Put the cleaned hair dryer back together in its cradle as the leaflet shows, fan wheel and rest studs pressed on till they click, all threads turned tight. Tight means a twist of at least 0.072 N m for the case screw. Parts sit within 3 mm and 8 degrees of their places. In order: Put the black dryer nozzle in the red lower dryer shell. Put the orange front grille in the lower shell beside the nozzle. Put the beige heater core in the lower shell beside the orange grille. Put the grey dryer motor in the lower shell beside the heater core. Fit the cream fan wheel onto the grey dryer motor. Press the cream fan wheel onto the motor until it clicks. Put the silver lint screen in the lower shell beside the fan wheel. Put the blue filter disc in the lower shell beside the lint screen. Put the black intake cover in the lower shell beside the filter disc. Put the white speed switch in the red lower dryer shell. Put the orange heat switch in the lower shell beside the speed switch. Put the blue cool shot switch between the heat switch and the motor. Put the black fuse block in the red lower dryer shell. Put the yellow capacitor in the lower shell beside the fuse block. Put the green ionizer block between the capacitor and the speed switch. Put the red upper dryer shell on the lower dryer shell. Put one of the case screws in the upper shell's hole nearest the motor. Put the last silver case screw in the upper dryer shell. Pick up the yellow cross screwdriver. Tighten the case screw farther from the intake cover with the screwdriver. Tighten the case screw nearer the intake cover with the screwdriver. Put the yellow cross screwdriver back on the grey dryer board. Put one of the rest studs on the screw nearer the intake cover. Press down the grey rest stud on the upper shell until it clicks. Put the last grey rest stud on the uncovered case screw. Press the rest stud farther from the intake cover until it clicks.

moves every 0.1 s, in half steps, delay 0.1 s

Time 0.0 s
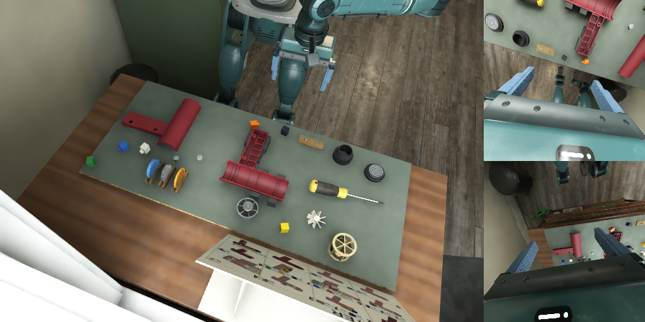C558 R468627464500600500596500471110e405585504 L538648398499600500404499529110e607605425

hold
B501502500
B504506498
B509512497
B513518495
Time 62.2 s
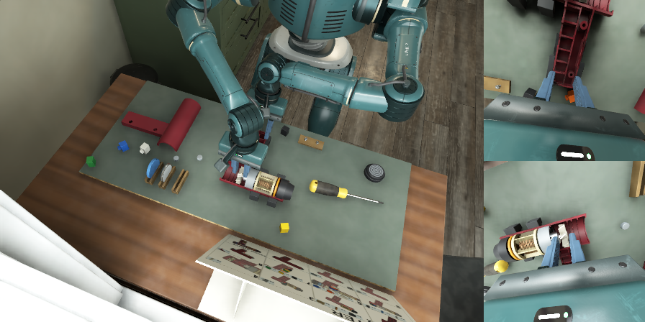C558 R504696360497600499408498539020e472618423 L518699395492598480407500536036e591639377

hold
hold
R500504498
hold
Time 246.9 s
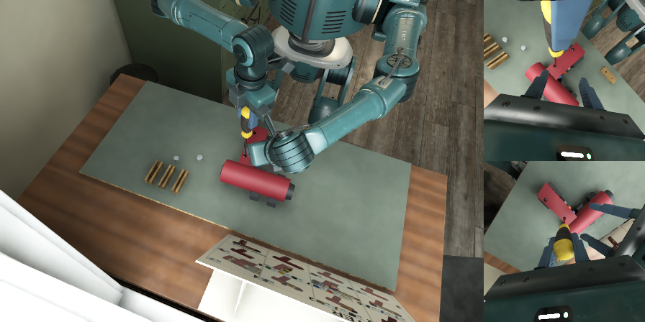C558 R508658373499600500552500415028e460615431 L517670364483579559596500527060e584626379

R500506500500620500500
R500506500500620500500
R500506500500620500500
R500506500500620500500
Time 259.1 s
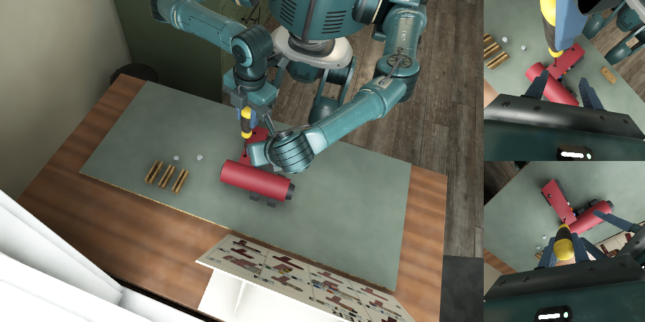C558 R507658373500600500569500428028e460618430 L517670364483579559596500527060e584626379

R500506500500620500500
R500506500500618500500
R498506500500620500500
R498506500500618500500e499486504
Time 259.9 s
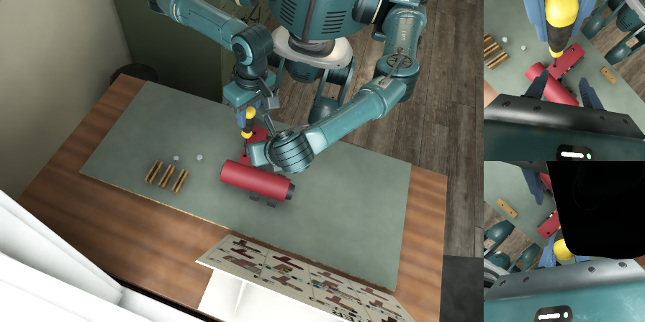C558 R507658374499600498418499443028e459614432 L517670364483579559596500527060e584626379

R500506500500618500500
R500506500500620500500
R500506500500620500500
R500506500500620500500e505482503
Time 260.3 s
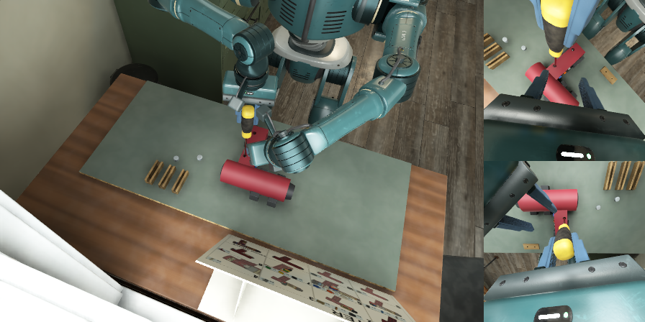C558 R507658374499600498403499524028e460612432 L517670364483579559596500527060e584626379

R500506498500620500500
R501504498500620500500
R501504498500620500500
R500504498500618500500
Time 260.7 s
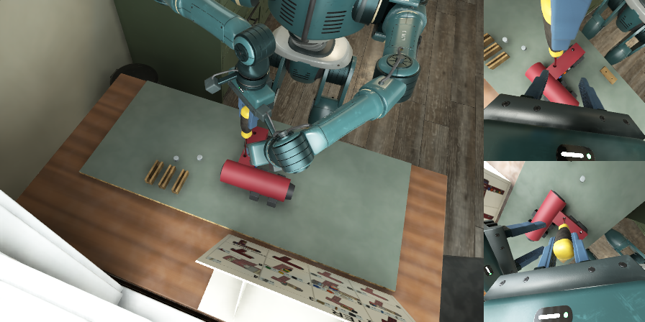C558 R508658374498600499456500590028e461609433 L517670364483579559596500527060e584626379

R500504498500620500500
R500504498500612500500
R500496498500570500500
R500488498500528500500
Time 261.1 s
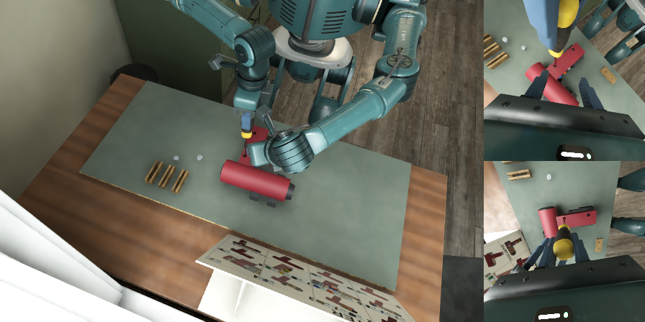C558 R507658373498600500533501594028e462606433 L517670364483579559596500527060e584626379

R500480500
R500478500498500500500
R500486500500490500500
R500496500500474500500
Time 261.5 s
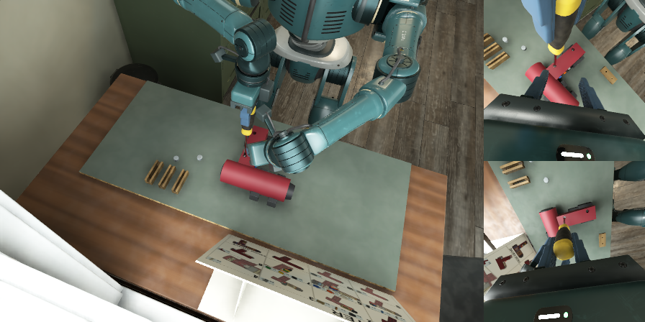C558 R507655373498600499538502593028e463604434 L517670364483579559596500527060e584626379

R500502500500438500500
R500500502500404502500
R500500502500388502500
R500500502500382500500
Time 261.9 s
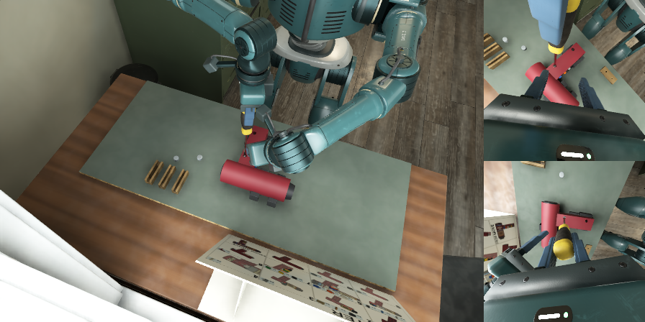C558 R507655373497600499487501599028e462606433 L517670364483579559596500527060e584626379

R500500500500384500500e494510500
R500500500500382500500
R500500502500382500500
R498500500500382500500
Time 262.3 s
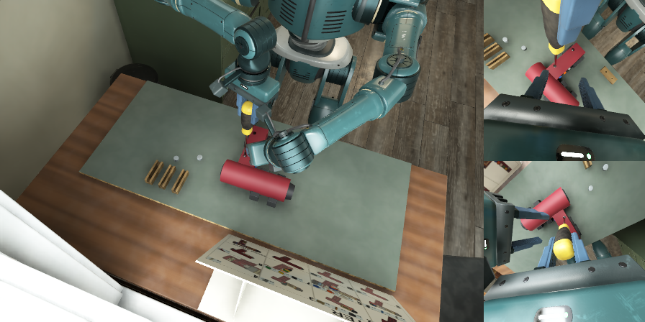C558 R508655374498600498416499555028e461608433 L517670364483579559596500527060e584626379

R498500500500384500500
R500500500500384500500
R500500500500382502500
R500500500500380500500
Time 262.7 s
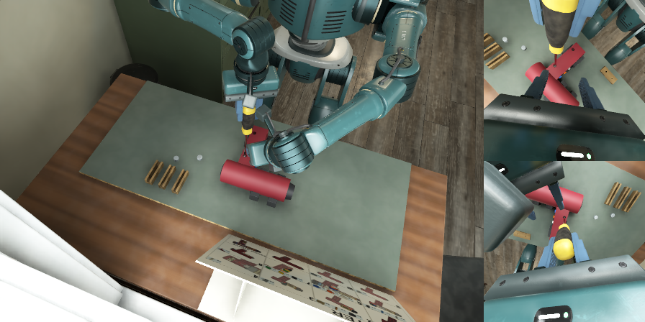C558 R507655374499600498404499473028e460612432 L517670364483579559596500527060e584626379

R500500500500380500500
R498500499500382500500
R500500498500382500500e501504498
R500500498500384500500
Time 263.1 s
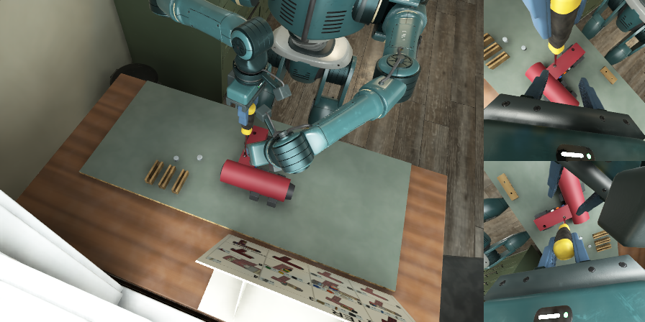C558 R507655373500600499458499409028e460615431 L517670364483579559596500527060e584626379

R500500500500382500500
R500500500500382500500
R500500500500382500500
R501500498500380502500
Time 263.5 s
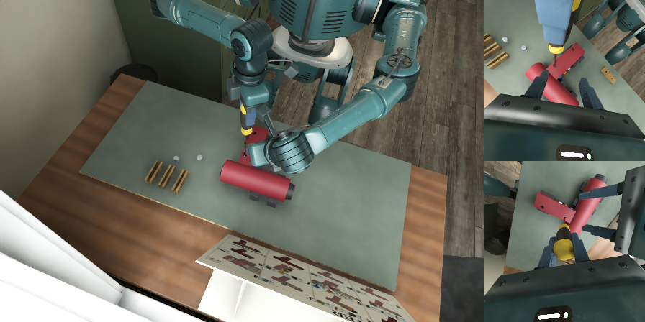C558 R507655373500600500541500409028e460616431 L517670364483579559596500527060e584626379

R501500498500380502500e506494499
R502498500500392500500e503482503
R500498500500432500500
R500498500500472500500
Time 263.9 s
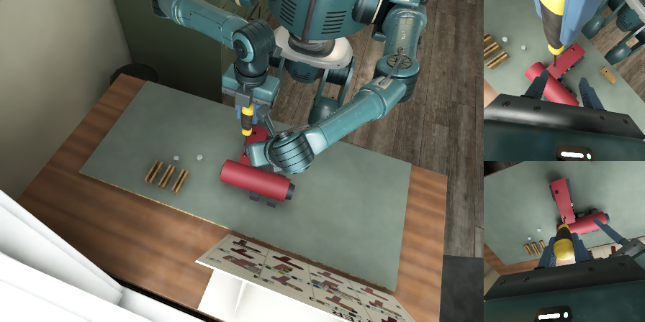C558 R508655373499600500594501466028e461616430 L517670364483579559596500527060e584626379

R500500500
hold
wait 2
R500508500
R500518500
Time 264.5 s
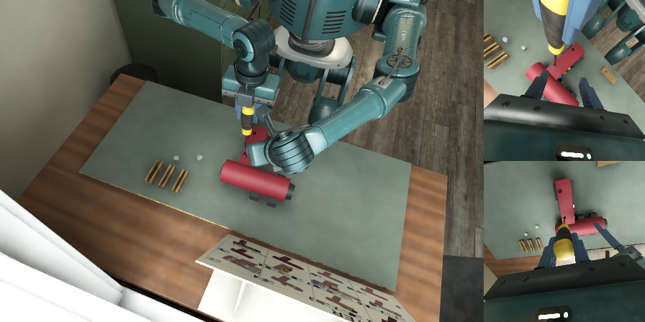C558 R508655373499600500596501472028e461615430 L517670364483579559596500527060e584626379

R500522500
R500520502500502500500
R500510500500510500500
R500508500500524500500
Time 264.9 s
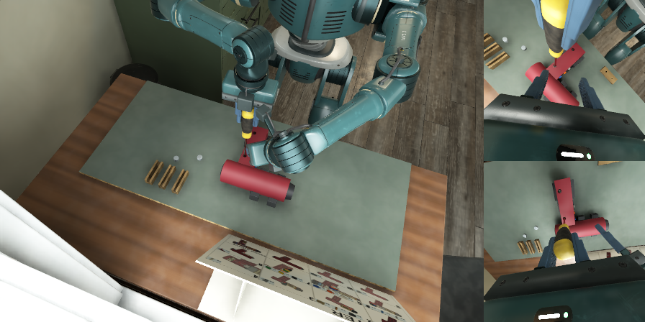C558 R508659373499600500596501471029e460617430 L517670364483579559596500527060e584626379

R500508498500562500500
R498508500500596500500
R498508500500614498500
R498506500500618500500
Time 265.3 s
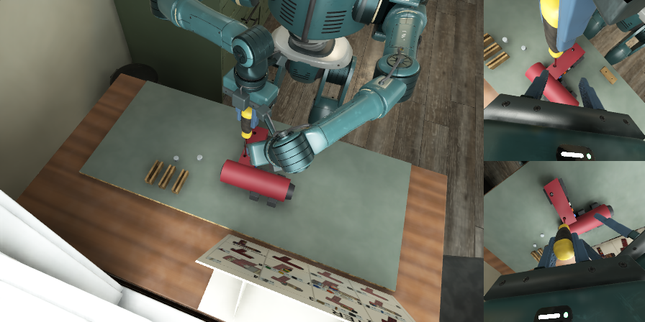C558 R507659373500600500576500435028e460616431 L517670364483579559596500527060e584626379

R500506500500618500500e499486504
R500506500500618500500
R500506500500620500500
R500506500500620500500
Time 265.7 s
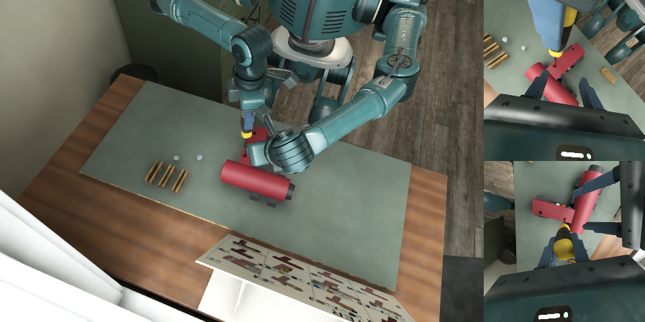C558 R507659373500600499512499401028e460614432 L517670364483579559596500527060e584626379

R500506500500620500500
R500506500500620500500
R500506500500620500500
R500506500500620500500e501482506
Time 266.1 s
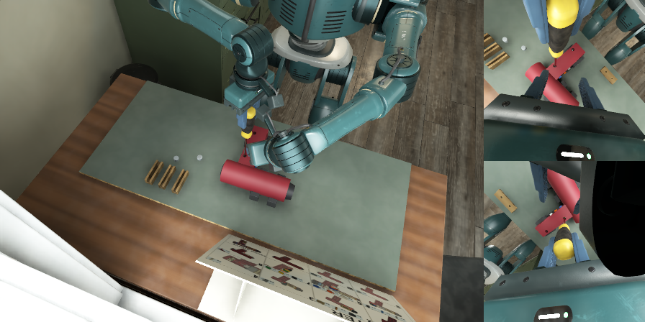C558 R507659374499600498425499434028e460612432 L517670364483579559596500527060e584626379

R500506498498620500500
R500506498500618500500
R500506498500620500500
R500506498498618500500
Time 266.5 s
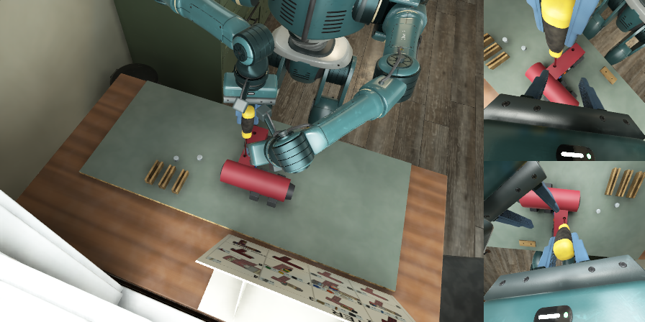C558 R507659374499600498401499514028e461608433 L517670364483579559596500527060e584626379

R500506498499620502500
R500506498500620500500
R500506498500620500500e509478504
R500506498499620502500
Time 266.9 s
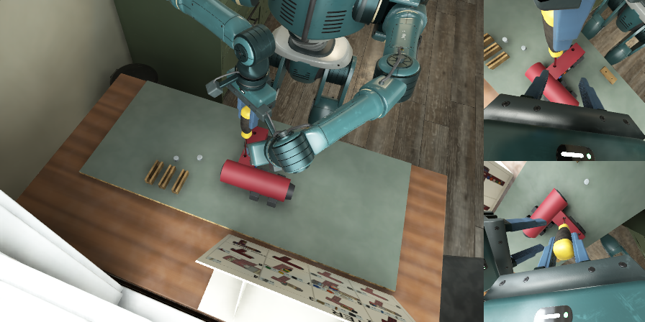C558 R507659373498600499446500584028e462605434 L517670364483579559596500527060e584626379

R500506498500620502500
R498504499500612500500
R498496499500570500500
R500488500499528502500
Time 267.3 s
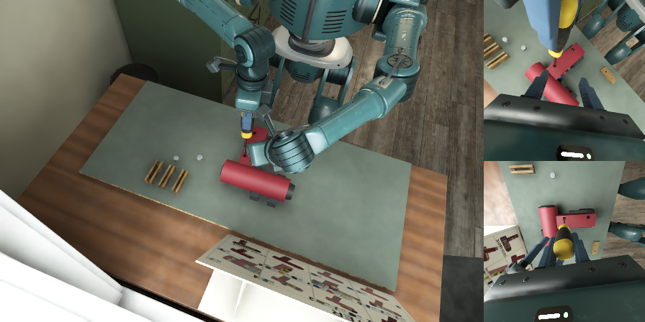C558 R507659373498600500527501596028e464601434 L517670364483579559596500527060e584626379

R500480500
R500480500500498502500
R500488500500490500500
R502494500500476500500
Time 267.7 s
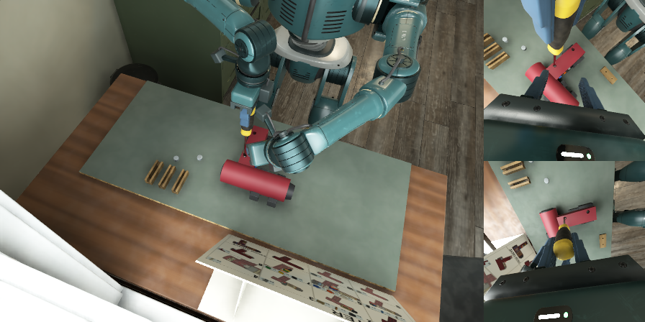C558 R507656373497600499538502593028e465599435 L517670364483579559596500527060e584626379

R500498500500438500500
R500500500500402500500
R500502500500386500500
R500500500500384500500
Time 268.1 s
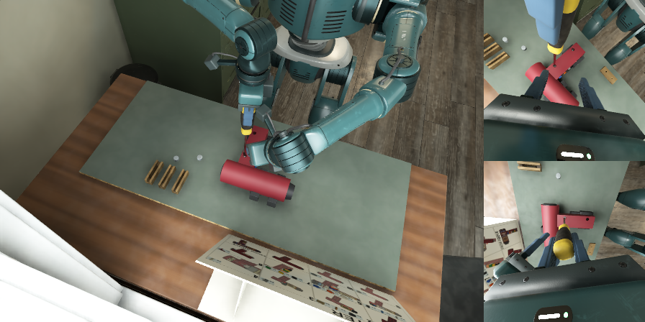C558 R507655373497600499497501600028e463601434 L517670364483579559596500527060e584626379

R500500502500382500500
R500500500500382502500
R500500500500382502500
R500500500500382500500e496510499
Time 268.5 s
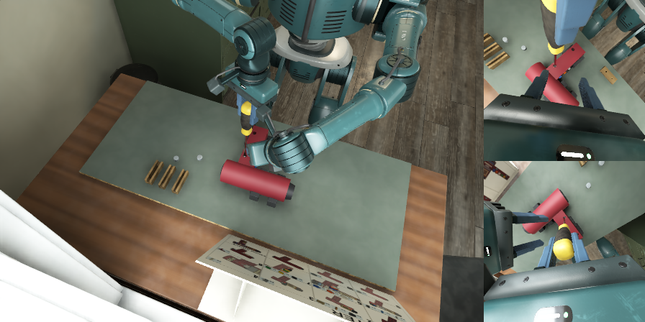C558 R507655373498600498423500563028e462605434 L517670364483579559596500527060e584626379

R498500500500382500500
R498500500500382500500
R500500500500382500500
R500500500500382500500
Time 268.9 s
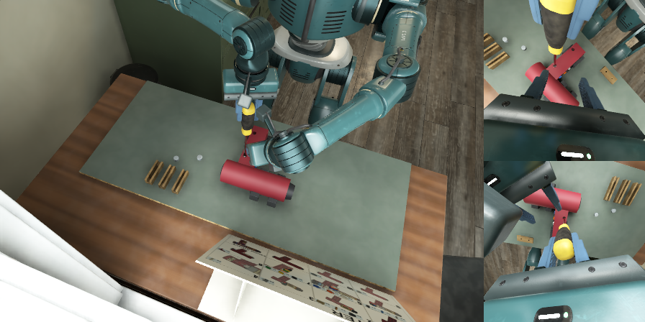C558 R507655373499600498401499483028e461608433 L517670364483579559596500527060e584626379

R500498500500382502500
R500500500500382502500
R500500498500382500500
R500500498500382500500
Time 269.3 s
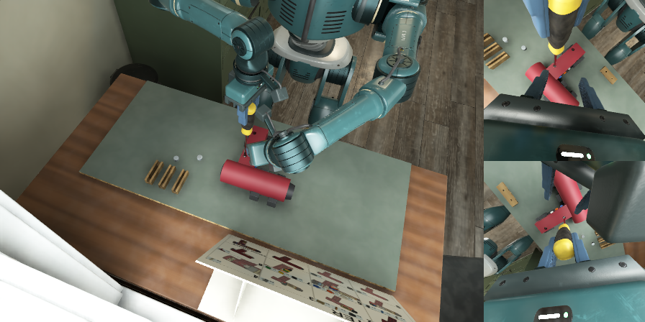C558 R507655373499600498449498414028e460612432 L517670364483579559596500527060e584626379

R500500500500382500500e500508498
R502500500500382500500
R502500500500382500500
R500500500500384502500
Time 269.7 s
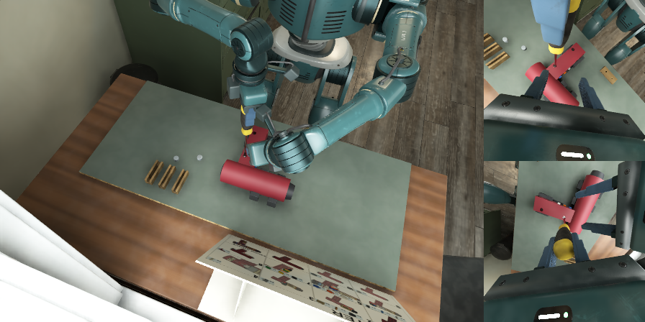C558 R507655373500600499532499405028e460614431 L517670364483579559596500527060e584626379

R500500500500382502500
R500500500500388502500
R500500500500430500500
R500500500500474500500
